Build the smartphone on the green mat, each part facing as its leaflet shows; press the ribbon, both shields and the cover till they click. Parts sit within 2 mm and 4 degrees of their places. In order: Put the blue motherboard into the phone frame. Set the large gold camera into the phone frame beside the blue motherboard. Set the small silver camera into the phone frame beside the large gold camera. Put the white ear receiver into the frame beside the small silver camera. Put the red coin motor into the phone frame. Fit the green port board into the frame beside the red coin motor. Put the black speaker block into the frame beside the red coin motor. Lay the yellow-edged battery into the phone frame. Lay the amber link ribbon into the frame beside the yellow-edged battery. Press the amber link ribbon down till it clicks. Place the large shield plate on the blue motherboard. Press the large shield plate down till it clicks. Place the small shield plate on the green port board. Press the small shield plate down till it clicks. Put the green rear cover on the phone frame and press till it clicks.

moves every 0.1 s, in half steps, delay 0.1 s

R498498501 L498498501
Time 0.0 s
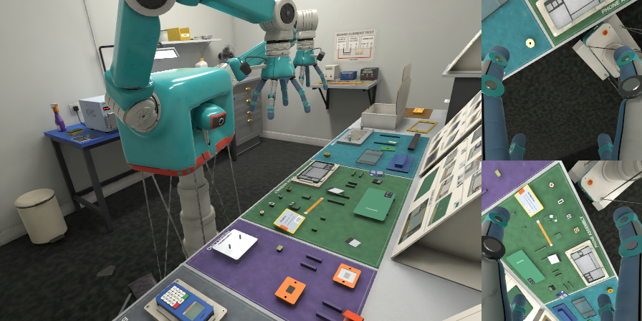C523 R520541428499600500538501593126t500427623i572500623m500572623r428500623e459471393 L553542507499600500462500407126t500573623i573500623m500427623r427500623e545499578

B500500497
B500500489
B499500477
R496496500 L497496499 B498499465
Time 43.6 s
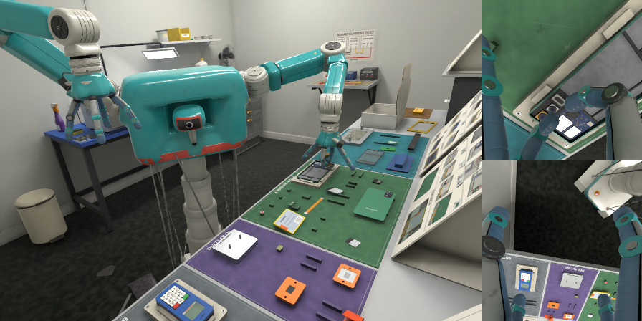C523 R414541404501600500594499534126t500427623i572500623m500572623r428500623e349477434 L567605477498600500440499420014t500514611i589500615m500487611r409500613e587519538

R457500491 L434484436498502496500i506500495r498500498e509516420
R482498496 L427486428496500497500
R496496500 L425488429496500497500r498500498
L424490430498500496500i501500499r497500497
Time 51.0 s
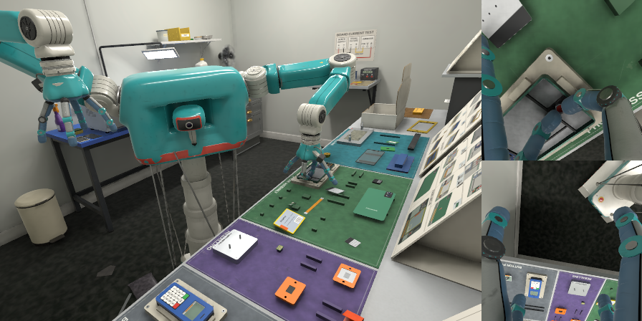C523 R403541402500600500594500534126t500427623i572500623m500572623r428500623e339482436 L548609460498600501440499420006t500509611i589500615m500490612r414500616e588529514

L500496500t500501500m500499500
L500494500t500502500m500498500
L498492501t500504500i500500501m500496500
L499484503t500510500i503500498m500490500r496500497
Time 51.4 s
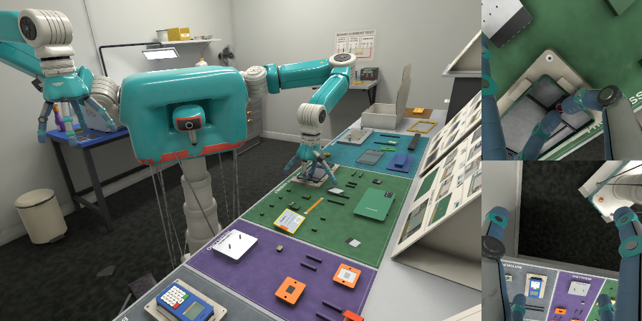C523 R403541402500600500594500534126t500427623i572500623m500572623r428500623e339482436 L548609460498600501440500420007t500510611i589500615m500489612r414500616e588529514

L498476501t500510500i505500496r494500496
L492476489500506500500r494500496e495484487
L484480475500512500500i504500497r495500496e492492468
L470480448499522498500i503500497r496500497
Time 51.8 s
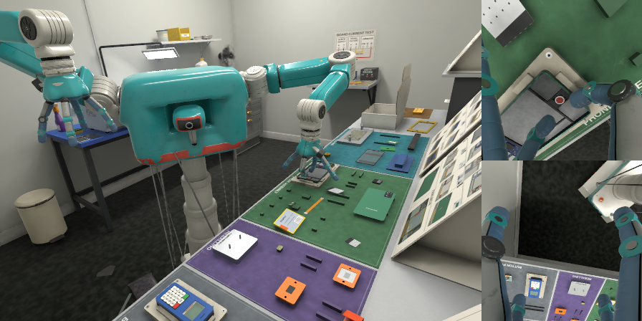C523 R403541402500600500594500534126t500427623i572500623m500572623r428500623e340483436 L547605459498600501438499421026t500520612i592500612m500481612r408500612e588526514

L457478425499532498500i503500497r497500497
L449486414499538498500r498500498
L448498412499538498500r499500499
L450512416499536498500
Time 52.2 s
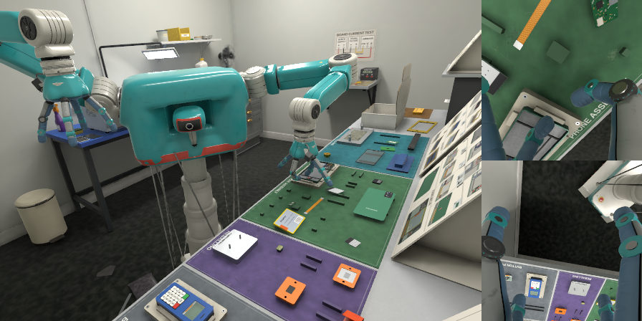C523 R403541402500600500594500534126t500427623i572500623m500572623r428500623e339483437 L539602444499600501422500437028t500521612i595500609m500480612r405500609e584528497

L453520421498536496500
L464520442498528496500
L479514466497516499500
L491506487
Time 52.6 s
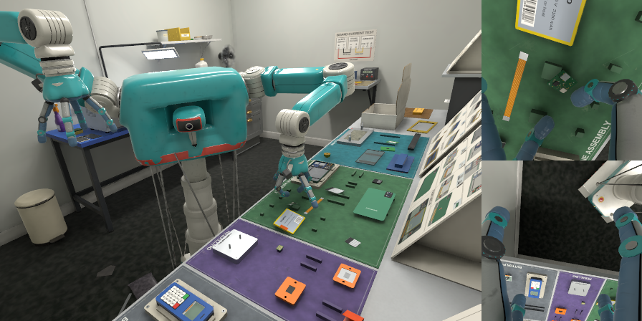C523 R403541402500600500594500534126t500427623i572500623m500572623r428500623e339483437 L529606427501600501409501459028t500521612i596500608m500480612r404500608e574534480

L497500499500502500500
hold
hold
L500512500496500502500
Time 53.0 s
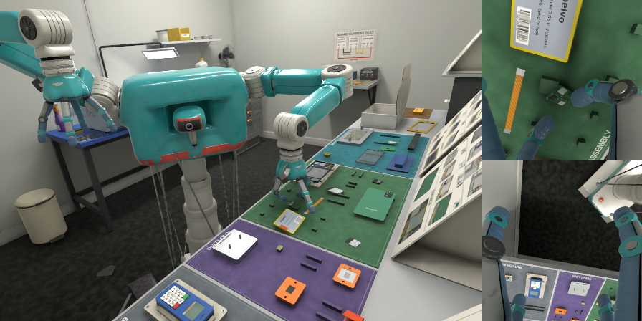C523 R403541402500600500594500534126t500427623i572500623m500572623r428500623e339483436 L528607426501600501408501462028t500521612i596500608m500480612r404500608e573535478

L502524499497500504500
L500522500499502503500
L500512500
L499504503
